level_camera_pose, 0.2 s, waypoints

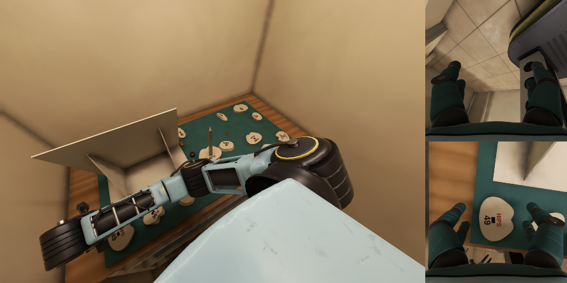R -343 560 85, -22 94 27, 77 0 64, 99, tips 19 -57 131, 19 58 131, -19 57 131, -19 -58 131. L -108 974 -373, 39 90 -20, 8 19 98, 112, tips 19 66 131, 19 -66 131, -19 -66 131, -19 66 131. Base. Head -46 50. Camera 1479, 0 77 64, 100 0 0
R414640271478594527577500564099t500500500i500500500m500500500r500500500 L473744157539590480508519598112t500500500i500500500m500500500r500500500 B500500500 E500500

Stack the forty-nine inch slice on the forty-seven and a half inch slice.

R414646271478594527577500564099i500499499
